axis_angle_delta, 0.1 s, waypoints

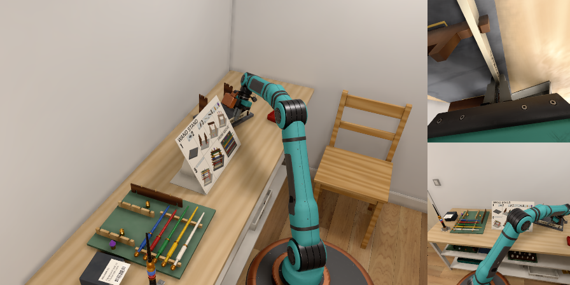R 662 -585 799, 16 43 -89, -94 34 0, 5. Camera -17 1121 2004, 34 -72 -60, -90 -44 2

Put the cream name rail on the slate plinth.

position: 0.0 0.0 0.0; rotation: -0.18 -0.13 0.98 0.2; gripper: 2.2
